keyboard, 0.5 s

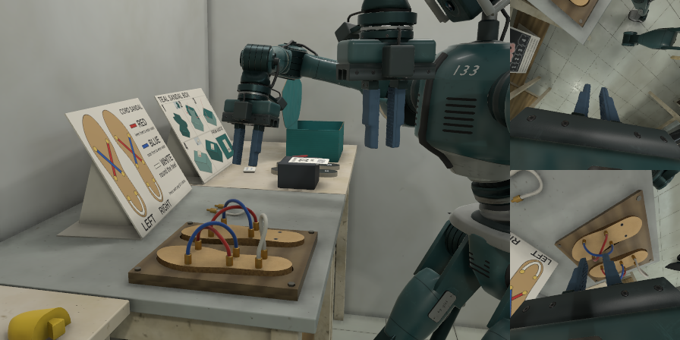R -21 205 1031, -13 97 -22, 86 0 -51, 28. L 162 99 642, 1 100 -1, 98 -1 19, 18. Base. Camera 375, 0 21 98, 100 0 0

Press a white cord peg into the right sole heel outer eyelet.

R> a24 f7 w81 k7 e34 j10
